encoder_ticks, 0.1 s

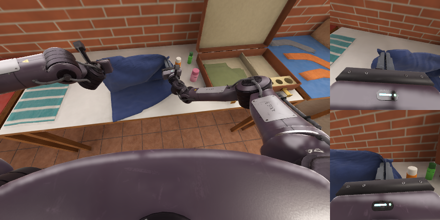R joints 71 20 -120 69 49 -37 -99, 727 -38 149, 97 25 7, 25 -97 0, 4. L joints 116 64 -122 124 -46 -58 -34, 591 285 258, 88 24 -40, 26 -97 0, 3. Torso joints 700. Base. Camera 122 -2 613, 48 -2 -88, -4 -100 0
2850,2279,677,2828,2610,1631,922,4,3363,2772,656,3458,1530,1393,1662,3,700,0,0,2048

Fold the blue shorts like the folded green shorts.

2839,2247,691,2758,2598,1655,946,0,3366,2758,648,3401,1606,1414,1592,0,700,0,0,2048
